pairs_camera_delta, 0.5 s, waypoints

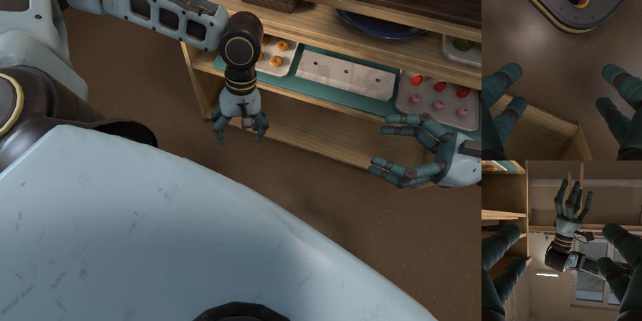R 262 -28 413, -84 -28 46, -44 85 -28, 73, tips 18 -45 131, 19 44 131, -19 44 131, -19 -45 131. L -4 -65 547, -3 59 81, -99 10 -11, 71, tips 18 44 131, 19 -44 131, -19 -44 131, -19 44 131. Base. Head 35 69. Camera 1009, 0 -36 -93

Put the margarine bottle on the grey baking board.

R: position x=+0 y=+0 z=+0 rotation rx=+0.0 ry=-0.1 rz=+0.0 grip=-1 thumb thumb_x=+0 thumb_y=+0 thumb_z=+0 index index_x=+0 index_y=+0 index_z=+0 middle middle_x=+0 middle_y=+0 middle_z=+0 ring ring_x=+0 ring_y=+0 ring_z=+0 | L: position x=+14 y=+77 z=+81 rotation rx=-19.8 ry=+10.7 rz=+26.4 grip=+1 thumb thumb_x=+0 thumb_y=+0 thumb_z=+0 index index_x=+0 index_y=+0 index_z=+0 middle middle_x=+0 middle_y=+0 middle_z=+0 ring ring_x=+0 ring_y=+0 ring_z=+0 | base forward=+0 left=+0 turn_left=+0.0 | head pan=-0.1 tilt=+0.0
